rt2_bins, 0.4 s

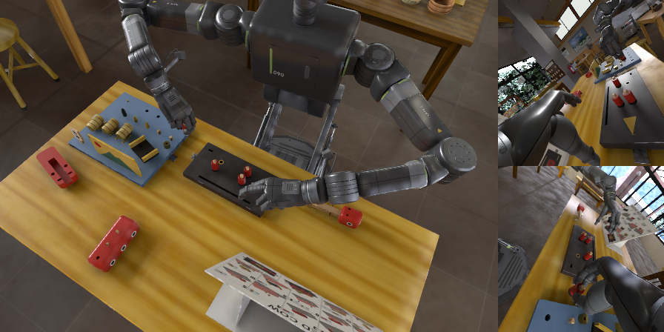R 356 -248 72, 0 2 -100, 37 93 2, 14, tips 15 33 124, 24 62 125, 6 61 125, -10 43 56, -22 41 51. L 501 73 81, 12 -41 -90, -27 86 -43, 96, tips 15 12 123, 23 -106 124, 6 -106 125, -10 -40 66, -21 -39 60. Base. Camera 916 205 900, -51 -21 -83, -40 91 1

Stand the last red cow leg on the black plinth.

0 147 197 128 128 127 149 255 128 128 128 128 128 128 128 128 128 128 128 128 128 128 128 128 128 128 128 128 128 0 128 128 128 128 128 128 128 128 128 128 128 128 128 128 128 128 128 128
